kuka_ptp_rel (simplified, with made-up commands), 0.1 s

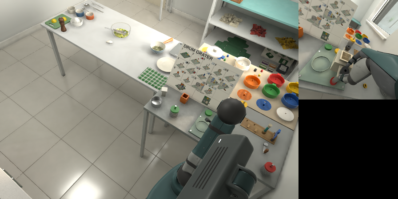R joints 81 22 137 -17 17, 151 -438 1000, 18 -2 -98, -8 -100 0, 20, tips 20 21 124, 16 69 126, 7 44 64. Torso joints 734. Base. Camera -20 417 2150, 41 -47 -78, -69 -72 7

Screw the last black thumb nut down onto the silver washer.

PTP_REL {A1 0.10, A2 -0.39, A3 0.03, A4 0.35, A5 -0.07}
GRIP(25.3)
SET_thumb({thumb_x -0.3, thumb_y 3.0, thumb_z 0.0})
SET_index({index_x -0.7, index_y -1.4, index_z -0.1})
SET_middle({middle_x 0.0, middle_y 0.7, middle_z 1.8})
